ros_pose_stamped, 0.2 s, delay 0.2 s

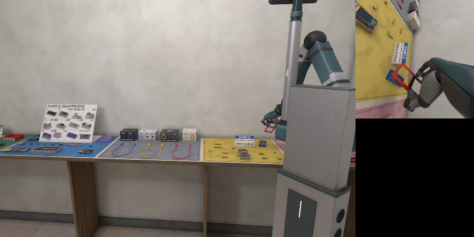R 192 450 1004, 46 16 -87, -29 96 2, 28, tips 16 17 108, 17 75 108, 6 45 63. Base. Camera -1094 -530 1405, 49 84 -22, 86 -51 -1
pose: {position: {x: 0.1917, y: 0.4500, z: 1.0039}, orientation: {x: -0.141, y: 0.958, z: 0.049, w: 0.246}}
gripper: {position: 0.0277}
thumb: {thumb_x: 0.0158, thumb_y: 0.0171, thumb_z: 0.1078}
index: {index_x: 0.0166, index_y: 0.0751, index_z: 0.1078}
middle: {middle_x: 0.0064, middle_y: 0.0447, middle_z: 0.0627}
base: {forward: 0.0000, left: 0.0000, turn_left: 0.000}

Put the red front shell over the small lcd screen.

pose: {position: {x: 0.1916, y: 0.4500, z: 1.0043}, orientation: {x: -0.140, y: 0.958, z: 0.049, w: 0.247}}
gripper: {position: 0.0124}
thumb: {thumb_x: 0.0159, thumb_y: 0.0270, thumb_z: 0.1053}
index: {index_x: 0.0181, index_y: 0.0647, index_z: 0.1042}
middle: {middle_x: 0.0063, middle_y: 0.0447, middle_z: 0.0634}
base: {forward: -0.0001, left: 0.0000, turn_left: 0.225}
